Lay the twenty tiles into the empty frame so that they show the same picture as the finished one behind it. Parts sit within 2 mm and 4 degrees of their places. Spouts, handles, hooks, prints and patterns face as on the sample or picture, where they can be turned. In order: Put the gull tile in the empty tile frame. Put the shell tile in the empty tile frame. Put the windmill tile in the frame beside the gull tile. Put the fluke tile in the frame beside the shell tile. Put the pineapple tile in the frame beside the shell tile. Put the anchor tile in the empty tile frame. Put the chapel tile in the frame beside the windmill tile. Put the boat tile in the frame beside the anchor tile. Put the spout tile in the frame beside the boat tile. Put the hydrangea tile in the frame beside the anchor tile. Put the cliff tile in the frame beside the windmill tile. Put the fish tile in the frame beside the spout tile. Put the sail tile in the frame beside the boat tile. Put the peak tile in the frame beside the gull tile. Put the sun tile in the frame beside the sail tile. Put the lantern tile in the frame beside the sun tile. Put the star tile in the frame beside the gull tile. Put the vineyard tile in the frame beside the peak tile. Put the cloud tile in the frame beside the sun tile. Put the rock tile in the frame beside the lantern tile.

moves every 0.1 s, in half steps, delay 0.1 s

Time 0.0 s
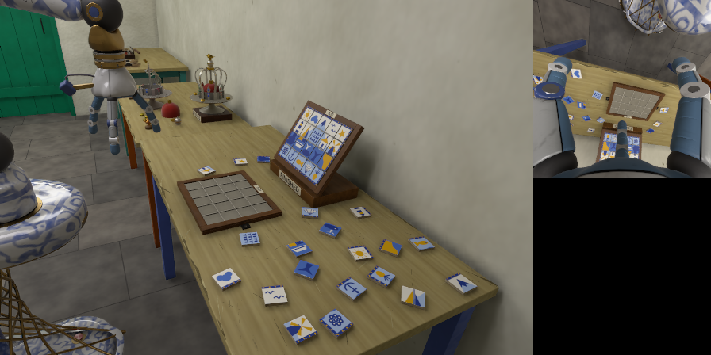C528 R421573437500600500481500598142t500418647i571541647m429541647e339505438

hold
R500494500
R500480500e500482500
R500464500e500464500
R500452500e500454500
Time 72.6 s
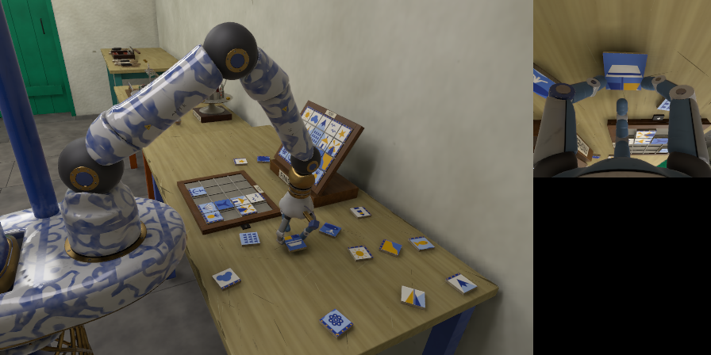C528 R522648452495599514401493511044t500467646i529522646m482510643e483522415

R437472572502548501500
R433478577502552501500
R432484579502552501500
R432488579502554501500i492486496
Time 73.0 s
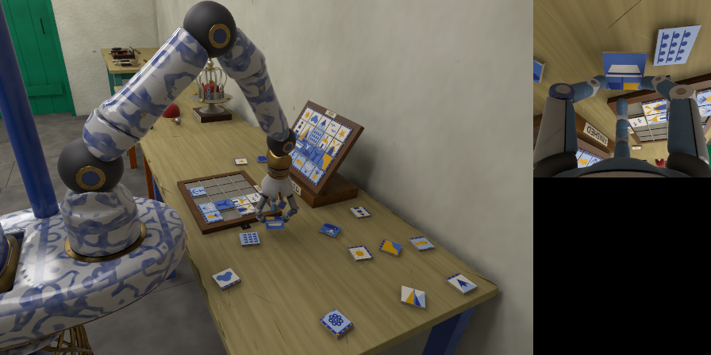C528 R510642467500599515410493544044t500467646i530522647m482510643e473515425

R432492579502554501500e430488573
R432494579502552501500e425492576
R432494580500552500500e422498572
R432496579501554498500
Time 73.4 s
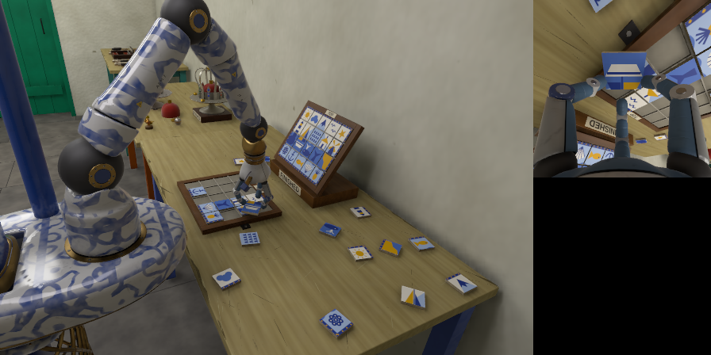C528 R496640483505599516434492574045t500467646i531521647m482510643e458512440

R432500580501554498500
R430502580501554498500
R432502580501552498500
R436504574503548499500
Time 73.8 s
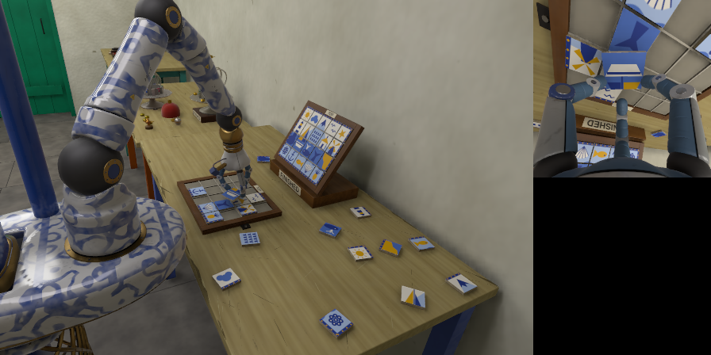C528 R481640500512598513468492594045t500467646i531521647m482510643e440514454

R444508566503544499500
R456510551501534498500
R467510541501526498500
R480508522503516499500
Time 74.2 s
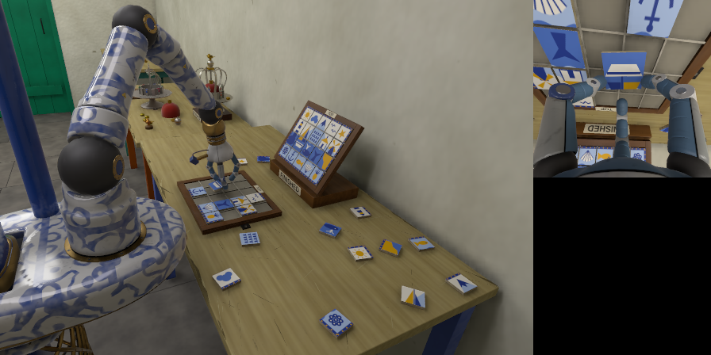C528 R469642514516598509498491600045t500467646i531521647m482510643e425521464

R492506510
R497504501500502500500
hold
hold
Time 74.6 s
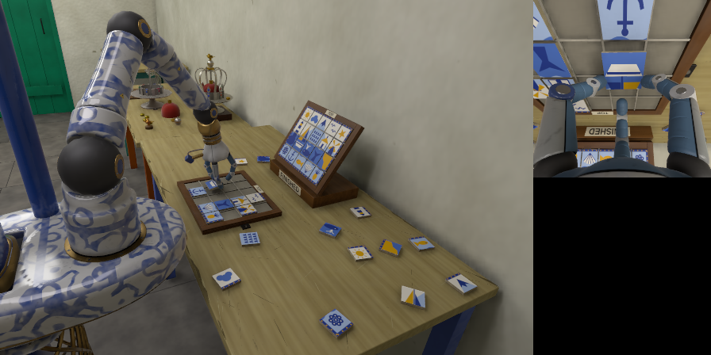C528 R467643517518598508506490599045t500467646i531521647m482510643e421524467

hold
hold
R498508499499500508500i492486496
R496514499496500516500
R500516500497500512500
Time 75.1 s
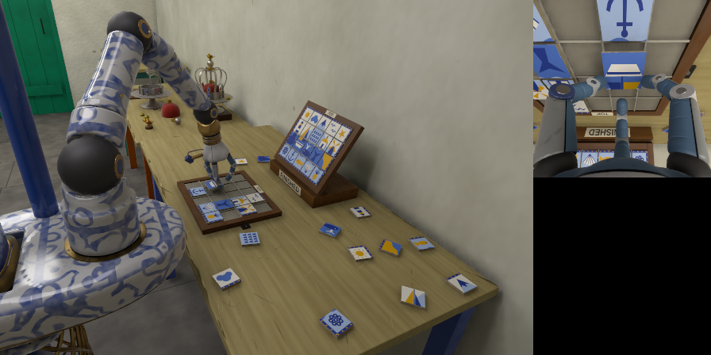C528 R466644517516598508506491599045t500467646i531521647m482510643e423524467

R498514499t500508498i492492497
R498512499t500503499i497497499
R499508497t500499500i500501500
R501504498t500498500i501500500m499501500
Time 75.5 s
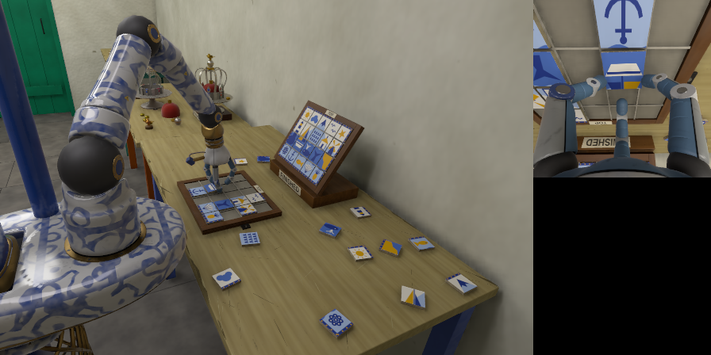C528 R466647517511599507506493600045t500467646i532521647m482510643e426526468

R498502499t500498500i502500500m498501500
R500500500t500498500i502500500m497502500
R500498500t500495500i505502500m492505501
R500496500t500492500i507503500m484509503
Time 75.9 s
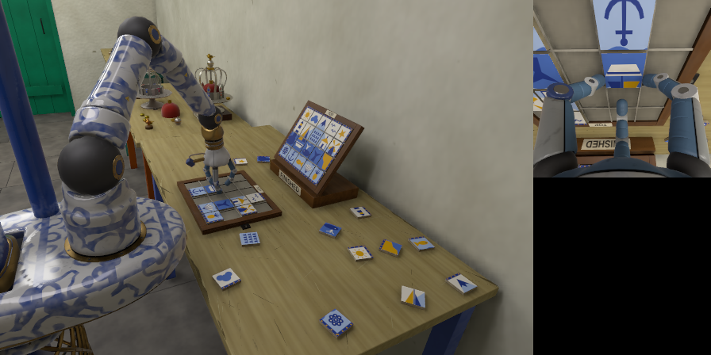C528 R466648517511599507507493600050t500464647i534522647m481511643e426526468

R500496500i505501500m485509503
Ri502499500m489507502e491502501
Ri499498500m494504501
hold
